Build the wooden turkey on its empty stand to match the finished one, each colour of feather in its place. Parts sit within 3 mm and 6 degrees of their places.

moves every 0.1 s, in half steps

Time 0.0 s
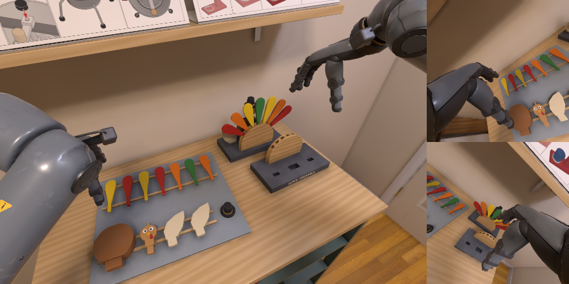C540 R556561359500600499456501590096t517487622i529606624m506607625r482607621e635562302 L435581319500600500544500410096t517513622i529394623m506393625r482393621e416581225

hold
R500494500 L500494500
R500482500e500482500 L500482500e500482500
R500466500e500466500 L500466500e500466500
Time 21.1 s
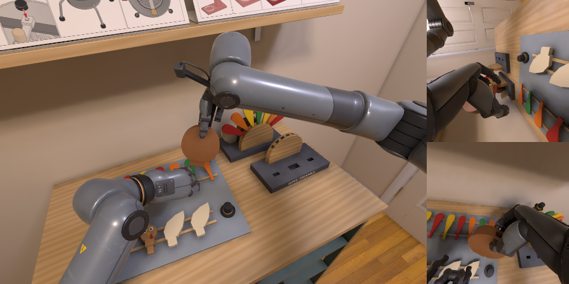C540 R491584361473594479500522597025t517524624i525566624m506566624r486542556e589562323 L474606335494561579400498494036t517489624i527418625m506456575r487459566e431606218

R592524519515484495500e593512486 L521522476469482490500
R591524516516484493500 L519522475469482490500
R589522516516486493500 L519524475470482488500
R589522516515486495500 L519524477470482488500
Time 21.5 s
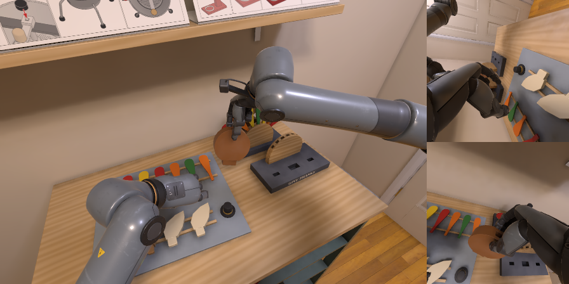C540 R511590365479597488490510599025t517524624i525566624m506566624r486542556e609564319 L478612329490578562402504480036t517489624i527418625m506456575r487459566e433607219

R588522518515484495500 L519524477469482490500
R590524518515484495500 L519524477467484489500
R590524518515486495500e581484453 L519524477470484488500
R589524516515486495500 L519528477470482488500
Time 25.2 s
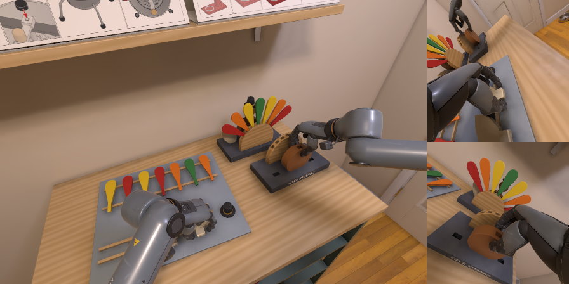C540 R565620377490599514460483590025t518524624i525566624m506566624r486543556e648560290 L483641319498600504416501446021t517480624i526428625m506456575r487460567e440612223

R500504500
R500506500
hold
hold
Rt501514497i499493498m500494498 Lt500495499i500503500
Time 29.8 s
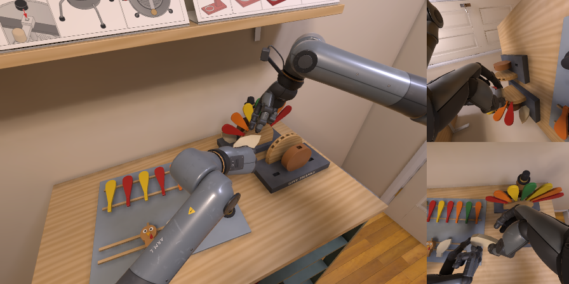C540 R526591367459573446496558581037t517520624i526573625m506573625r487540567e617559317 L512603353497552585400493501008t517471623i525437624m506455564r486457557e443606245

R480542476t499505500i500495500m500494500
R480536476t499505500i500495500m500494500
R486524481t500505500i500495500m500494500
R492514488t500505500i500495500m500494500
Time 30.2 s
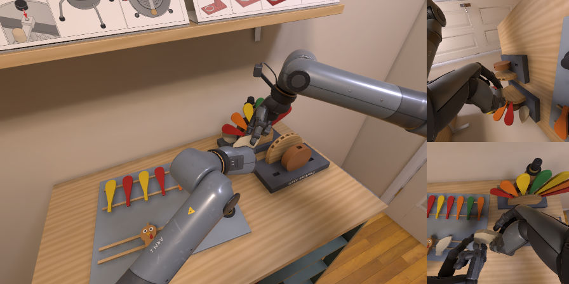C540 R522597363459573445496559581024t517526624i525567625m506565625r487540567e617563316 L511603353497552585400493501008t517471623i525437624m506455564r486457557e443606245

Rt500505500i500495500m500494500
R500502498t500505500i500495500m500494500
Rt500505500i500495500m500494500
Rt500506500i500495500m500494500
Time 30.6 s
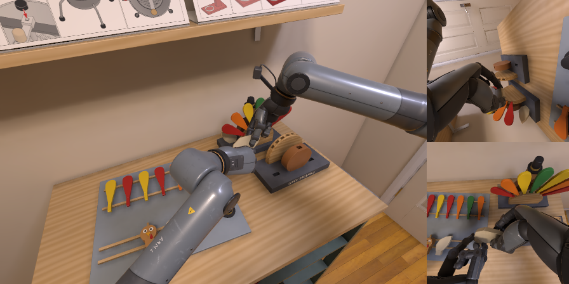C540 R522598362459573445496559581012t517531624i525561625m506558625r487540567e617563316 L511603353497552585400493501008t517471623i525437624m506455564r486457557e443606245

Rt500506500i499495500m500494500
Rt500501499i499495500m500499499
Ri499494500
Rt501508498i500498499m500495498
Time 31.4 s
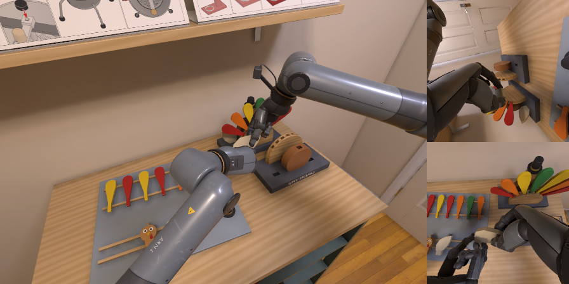C540 R522598363459573445496559581007t517534624i524557625m506557626r487540564e617563316 L511603353497552585400493501009t517471623i525437624m506455564r486457557e443606245

Rr500500497 L500498500t500501500i500499500
R500498500 Lt500501500i500499500
Rr500500497 Lt500502500i500498500
Lt500502500i500498500
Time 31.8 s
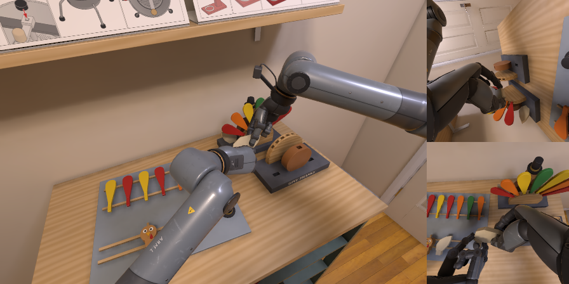C540 R522597363459573445496559581007t517534624i524557625m506556626r487540560e617563316 L511603353497552585400493501012t516473624i525434624m506455564r486457557e443606245

L498500498t501507500i501494500m500500502r500501502
Rr500501498 L498502487496498499500t501508500i501493500m500501505r500501505
R502500500 L495506474491494496500t500506500m500500506r500501505
R511500504504498499500 L484514458481488494500m500500506r500501505
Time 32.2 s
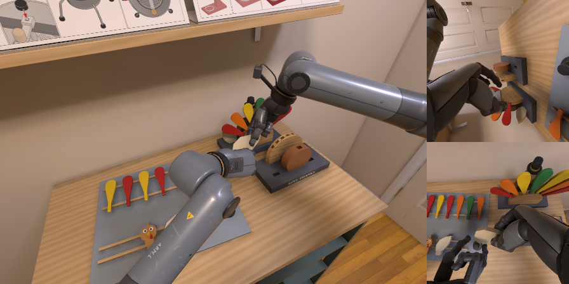C540 R523598363459573445496558581007t517534624i524557625m506556626r487541558e617563316 L510604349496556583400495499022t517480624i526427624m506456569r487459561e443606244

R529498510509496498500r500501498 L470518445473484490500i500498501m500500506r500501505e493516462
R555496519515490495500 L457520442470482488500t500501500m500501505r500501504
R576494526522486494500 L445522448470482488500r500501503
R586496530526484495500 L436524454469482490500r500500502
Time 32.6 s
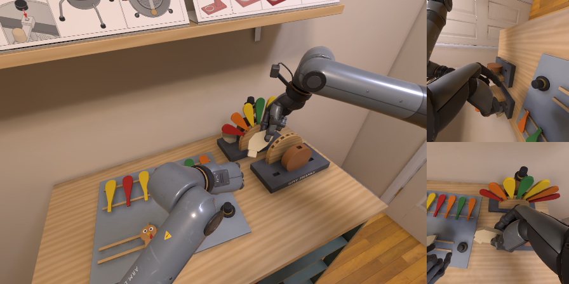C540 R536597368466581453491547588007t517534624i524557625m506556626r487542556e624561313 L500610336491573567401502486024t517481624i526426625m506456575r487460566e440609234

R588496530526482493500e549476469 L435522456469482490500
R587494532524482493500 L435522456469482490500
R587492532524484493500 L434524454469482490500e484498458
R586492530526484495500 L434524454471482490500
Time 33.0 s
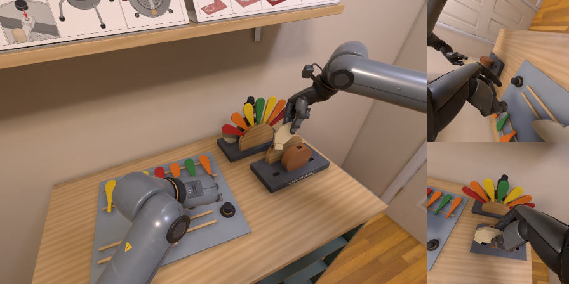C540 R556596376476591465481531593007t517534624i524557625m506556626r487542556e635557305 L485615326490587548404505472024t517481624i526426625m506457575r487460567e435608225

R586492528526482495500 L433524456471480490500
R588492528526484493500 L433526456469480490500
R586490530526484493500 L435528458469482490500
R586492530524484493500 L444534464470482488500
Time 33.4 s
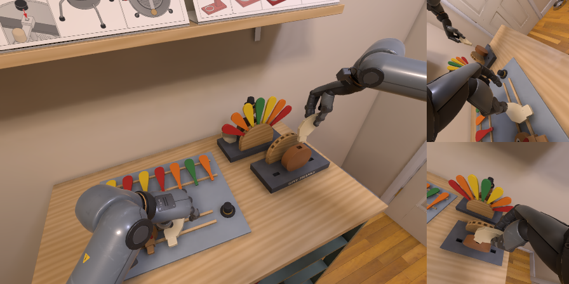C540 R575594383484597481470513594007t517534624i524557625m506556626r487542556e643552296 L471621316492596526410504457024t517481624i526426625m506457575r487460567e432606216

R586498530524484493500 L453540470470482488500
R576518528524484495500m500489494r500501500 L471544484475484491500
R562544525519488496500 L489544496481488494500
R537572518513492498500e509508487 L498536500484492497500
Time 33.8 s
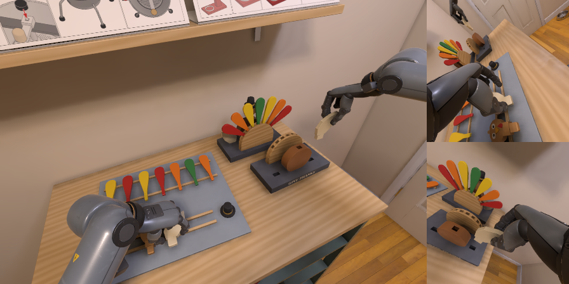C540 R591601389489599495460500592007t517534624i524557625m506556625r486543556e648548290 L466631312497600508415502447024t517481624i526426625m506457575r487460567e431606213

R514586509508496500500e502516498 L500526502490494498500
R500578500504498499500e499524504 L500516502494496499500
R491560496 L500508500
R491544496 L500502500
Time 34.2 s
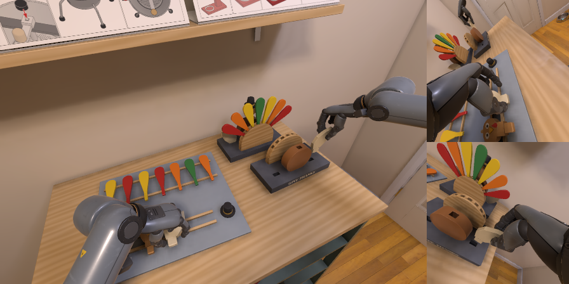C540 R590617389489599497458498591007t517534624i524557625m506556625r486543556e648553290 L466634312498600504416501445024t517481624i526426625m506457575r487460567e432607214

R495532497
R496518497
R498508498
hold
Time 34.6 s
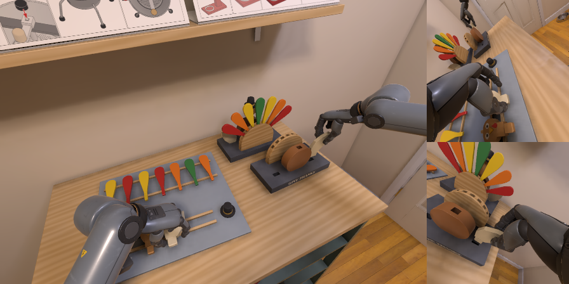C540 R590620389489599497459498591007t517534624i524557625m506556625r486543556e648555290 L466634312498600504416501445024t517481624i526426625m506457575r487460567e432607214

hold
R500500500
hold
Li500502500
R500502500500498500500 L498504500t500495500i499506499r500500499
R500506500500496500500 L496508501500500498500t500498500i500502500r500501500
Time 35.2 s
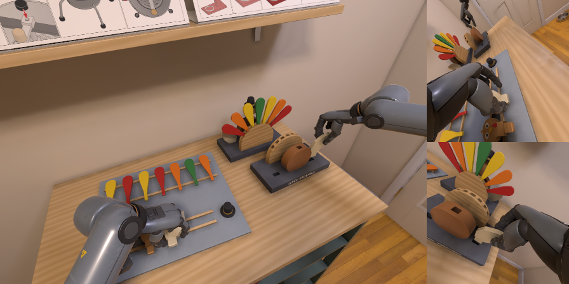C540 R590621389489599497458498591007t517534624i524557625m506556625r486543556e648556290 L466635312498600504416501445020t517479624i526429625m506457575r487460566e432607214

R500508500502494502500t501518494m500489494 L494510501r500501500
R500508500502494502500 L496508501i500498500r500500501
R500508500502496502500 L496508501
R500508500502496502500 L496510501r500499500
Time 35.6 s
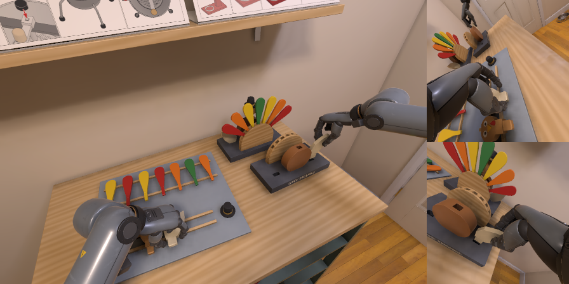C540 R590623389488599498454496589007t517534624i524557625m506556625r486543556e648557290 L465637313499600504416501445020t517479624i526428625m506457575r487460567e432607214

R500508500502494500500 L496510501
R498508502 L498508502
R498508500500498500500 L500508500
R500508500 L500508498
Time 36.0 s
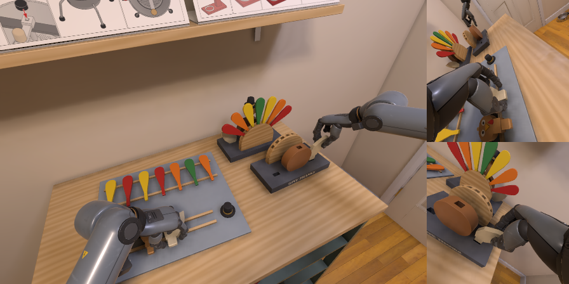C540 R590625389488599498452496588007t517534624i524557625m506556625r486543556e648558291 L465639313499600504416501445020t517479624i526428625m506457575r487459567e433607214

R500510500 L500508498
R500510500 L500508500
R500510500 L500510500
R500510500 L500508500
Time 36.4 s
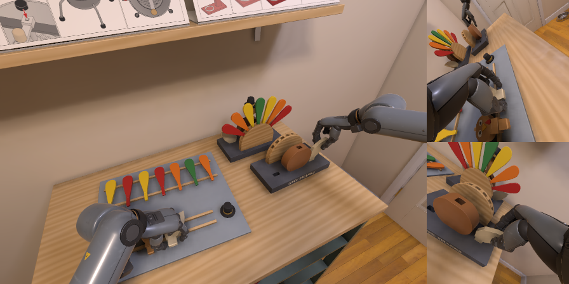C540 R590627389488599498452496588007t517534624i524557625m506556625r486543556e647559291 L465641313499600504416501445020t517479624i526428625m506457575r487459567e433608213

R500510500 L500506500
R500508500
R500510500
R500510500
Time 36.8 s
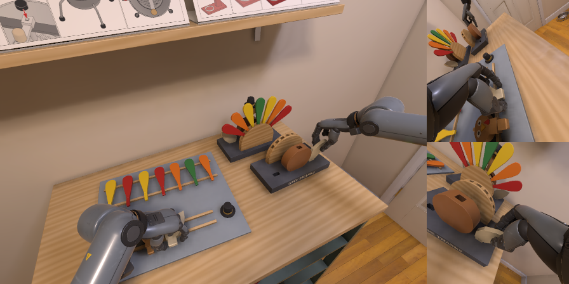C540 R590629389488599498452496588007t517534624i524557625m506556625r486543556e647560291 L465641313499600504416501445020t517479624i526428625m506457575r487459567e433608213

R500508500
R500506500
R500506498
R500506498
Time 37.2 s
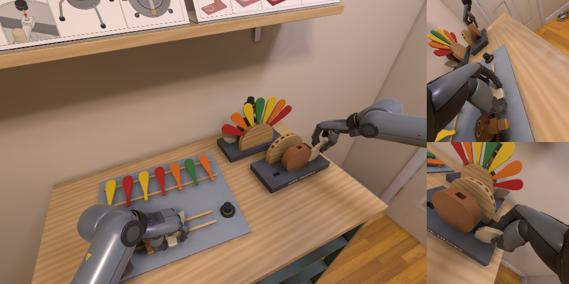C540 R590630389488599498452495588007t517534624i524557625m506556625r486543556e647561291 L465641313499600504416501445020t517479624i526428625m506457575r487459567e433608213

hold
hold
Rt500509498i500496499m500494498 Lt500495500i500505500
R498504500t501500500i500500501m500499500 L502500502
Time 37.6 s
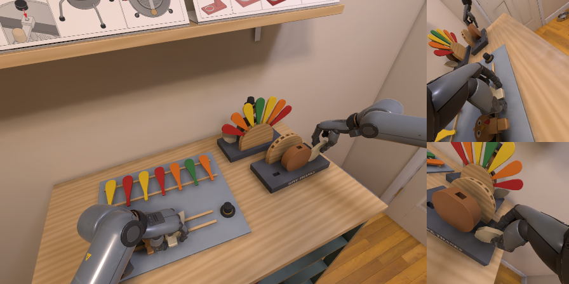C540 R590630389488599498452495588007t517533624i524558625m506556625r486543556e647561291 L465641313499600504416501445017t517477624i526430625m506457575r487459567e433608213

Rt500499500i500501500m500501500 Li500505500
Rt500499500i500502500m500502500 Lt500496500i500505500
Rt500499499i500502499m500502499 Lt500496500i500505500
Rt500498500i500503500m500503500 Li500505500
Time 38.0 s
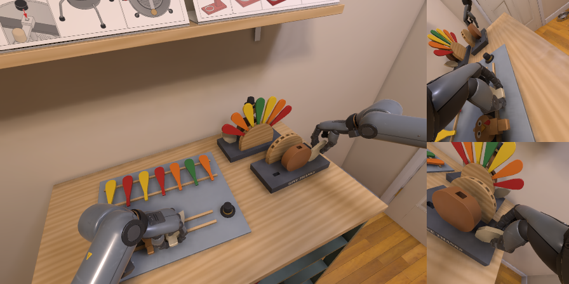C540 R590631389488599498452496588012t517531624i525560625m506558625r486543556e647561291 L465641313499600504416501445010t517473624i525435625m506457575r487459567e433608213

Rt500492499i501508499m500509499r500499504 Lt500501500i500501500
Rt500489500i501512500m500514500r500497506 Lt501495499i500506498m500500499r500500499
Rt500488500i501514500m500515500r500497507 Lt501488497i499511496m500500497r500500497
Rt500493500m500510500r500499506 Lt502484496i499514495
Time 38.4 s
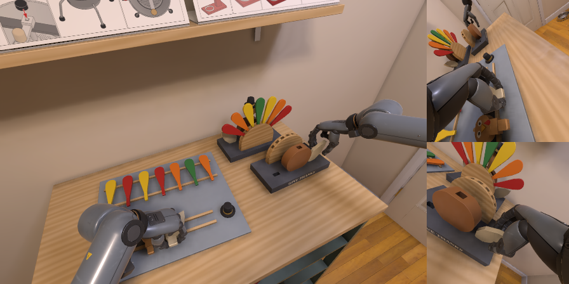C540 R589631389488599498452496588037t517520624i526573625m506573625r487540563e647561291 L465641313499600504416501445009t516472623i525437624m506456573r487459565e433608213

Rr500500504 Lm500500497r500500497
Ri500501500r500500503 Lt503484496i499514495m500500497r500500497
R500496500 L500496500500502500500t503485496m500500497r500500497
R502476500 L498478498505506497500i499515495m500500497r500500497
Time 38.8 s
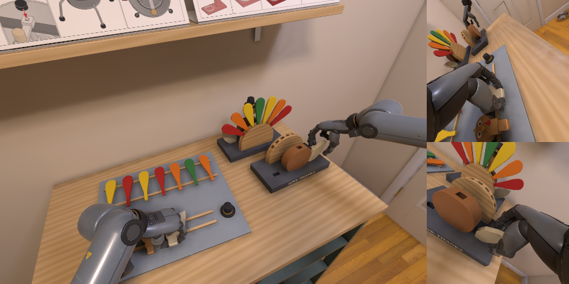C540 R590630389488599498452496588041t517518624i526575625m506576625r487540566e647561291 L465640313499600505416502446008t516471623i525437624m506456569r487459561e433608214

R502452500 L498460498509512494500m500500497r500500497
R502424498 L504442501516518491500e500498502
R501406496500498502500 L513434507520522490500m500500497r500499497
R488402489501490504500 L524442513523524488500
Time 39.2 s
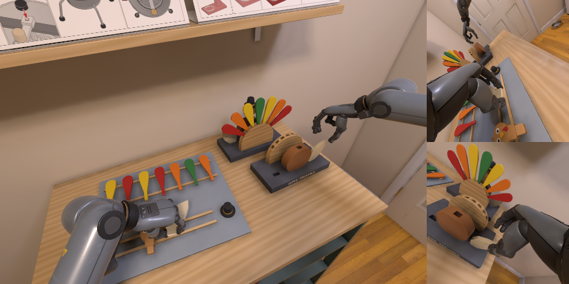C540 R590613388487599498451495587041t517518624i526575625m506576625r487540566e648554290 L467628314507598517410514460008t516471623i525437625m506456566r487459558e433607214

R475414481503480505500 L533456519523526486500
R462436474503472507500 L538464524521526486500m500499498r500499499
R457458471504466511500 L541470527521526488500
R453468468504464511500 L543472529523526488500
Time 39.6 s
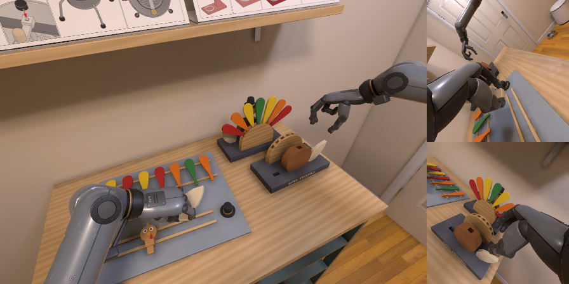C540 R581600383481598498434488574041t517518624i526575625m506576625r487540566e649549288 L476620320521593530406528482008t516471623i525437625m506455564r486458557e434608219

R454470466504466511500 L543472527523524488500
R452470466504464511500 L541472527523524486500
R454470466504464511500e494506511 L541472527523526486500
R453470468504466511500e494508509 L543472529523526488500
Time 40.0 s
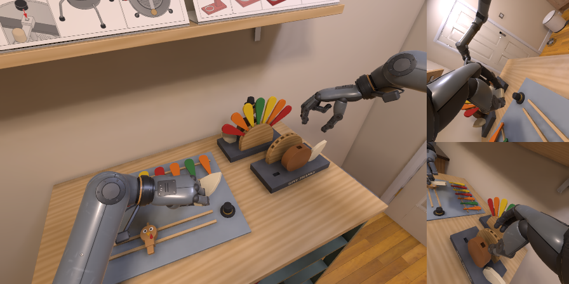C540 R570593375474596495418480553041t517518624i526575625m506576625r487540566e648550289 L486613326537584540408538506008t516471623i525437625m506455564r486458557e438610228

R453470468504466511500 L543474529521524488500
R454470466504464511500 L543474527521524488500
R456470466504464511500 L543472527523526488500
R455470468504466511500 L541472527523526486500
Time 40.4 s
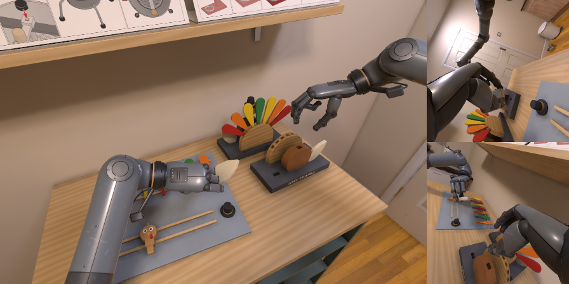C540 R560586368468594491409472529041t517518624i526575625m506576625r487540566e646554293 L496607333552572545415543530008t516471623i525437625m506455564r486458557e442609238

R453468468504466511500 L543474529523524486500
R451470468504466511500 L543474529523524488500
R453470468506464511500 L543472529523526488500t505485496
R453470468504464511500 L543472529521526488500
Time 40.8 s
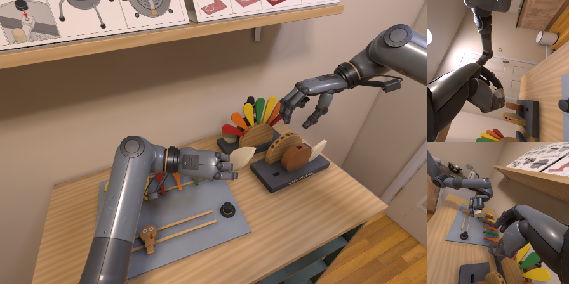C540 R549579360463592485407463503041t517518624i526575625m506576625r487540566e641560299 L506601339568559544427543553008t516471623i525437625m506455564r486458557e449607249

R453470468504466511500 L543474529521524488500
R453470468504466511500e465512532 L543474529523524488500
R455470468504466511500 L541474529523524488500
R460474474504472509500 L536478526518520489500
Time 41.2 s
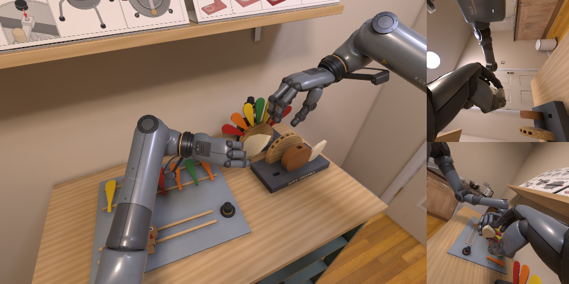C540 R539573353460589478413456478041t517518624i526575625m506576625r487540566e633564306 L516595345580545539443539572009t517472624i525437625m506455564r486458557e456601261

R469482479503478507500 L529482520514516493500e515470538
R477486483501484504500 L520486514511512496500e503472527
R482488488501488504500 L513490509509508496500e500478518
R489492492 L507494504505504497500e502488511
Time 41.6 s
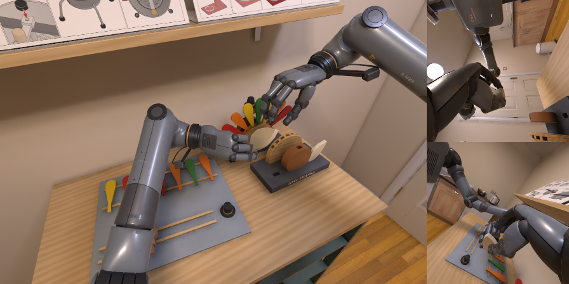C540 R534570350460588475417453468041t517518624i526575625m506576625r487540566e628565310 L520592348585539535451535580009t517472624i525437625m506455564r486458557e458596268

R497496495502498500500 L504496501t502484495e501494506
R500500498500498500500 L502498500
R500500500 L500500500500500500500
R500500500500500500500 L500500500
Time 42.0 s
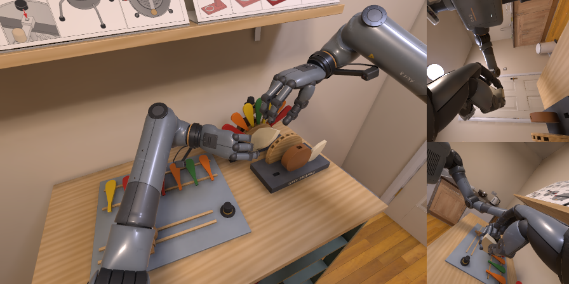C540 R534570350460588475418453467041t517518624i526575625m506576625r487540566e627565310 L520592348585539535451535580008t516471623i525437625m506455564r486458557e458595268

hold
R500500500
hold
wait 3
R491514494504502501500t500506500i499494500m500495500
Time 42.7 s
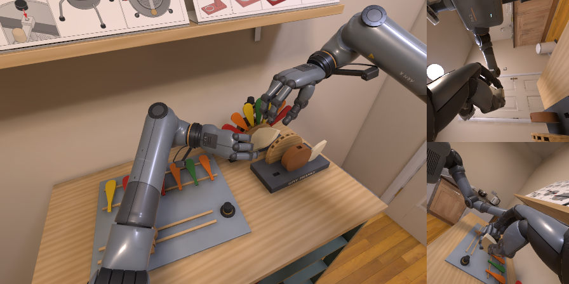C540 R534570350460588475418454467041t517518624i526575625m506576625r487540566e627565310 L520591348585539535451535580008t516471623i525437625m506455564r486458557e458595268

R482530490506504501500
R480536490t500506500i499494500m500495500
R484534491t500505500i499494500m500495500
R487526493t500505500i499494500m500495500 Lt505485496
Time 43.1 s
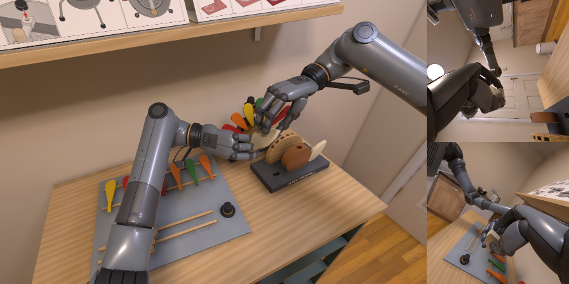C540 R530577348459589478417454467028t517525624i525568625m506570625r487540566e628569309 L520591348585539535451535580008t516471623i525437625m506455564r486458557e458595268

R493516496t500505500i499494500m500495500
Rt500505500i499494500m500495500
Rt500505500i499494500m500495500 L500498498
Rt500505500i499493500m500495500
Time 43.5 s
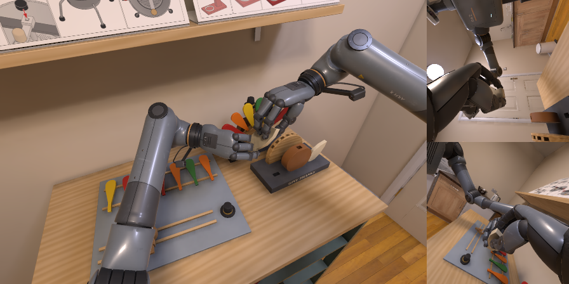C540 R529579348459589478417454467015t517530624i525561625m506563625r487540566e628570309 L520591348585539535451535580008t518471623i525437625m506455564r486458557e458595268

Rt500505500i499493500m500495500
Rm500495500
Rt500501499i500499499m500495500
Rm500495500
